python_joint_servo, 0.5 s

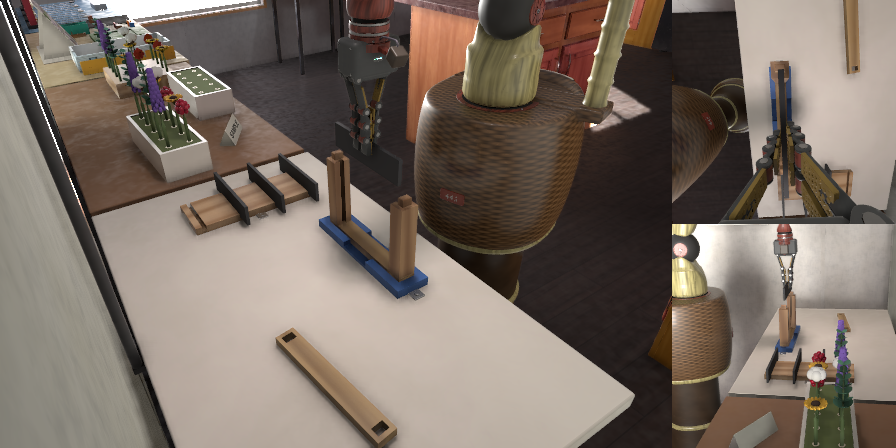R joints 7 12 0 132 -1 34 101, 446 -49 254, 2 -1 -100, 96 -29 3, 7. Torso joints 302. Base. Camera 1081 458 628, -60 -57 -56, -66 75 -4
arm.servo_j([0.117, 0.202, 0.007, 2.305, -0.011, 0.601, 1.755])
arm.gripper.move(0.007)
torso.move(0.302)
base.move(0.000, 0.000, 0.000)

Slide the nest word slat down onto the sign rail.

arm.servo_j([0.109, 0.208, 0.016, 2.310, 0.001, 0.583, 1.755])
arm.gripper.move(0.000)
